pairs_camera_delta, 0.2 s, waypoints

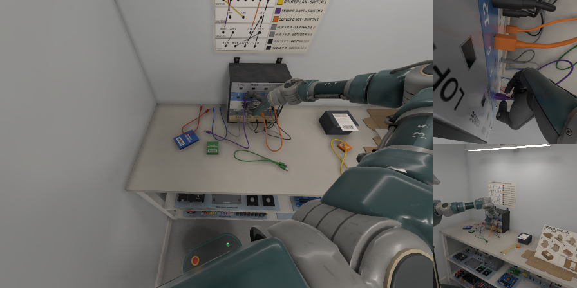R 122 -202 703, -84 -40 38, 1 68 73, 8, tips 18 30 107, 18 63 108, 6 43 73, -10 41 63, -22 40 56. Base. Camera 632, 0 -57 -82

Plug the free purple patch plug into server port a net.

position x=+1 y=+1 z=-1 rotation rx=+0.0 ry=-0.1 rz=+0.0 grip=+1 thumb thumb_x=+0 thumb_y=+0 thumb_z=-1 index index_x=+0 index_y=+1 index_z=+0 middle middle_x=+0 middle_y=+0 middle_z=+1 ring ring_x=+0 ring_y=+0 ring_z=+2 little little_x=+0 little_y=+0 little_z=+2 | base forward=+0 left=+0 turn_left=+0.0
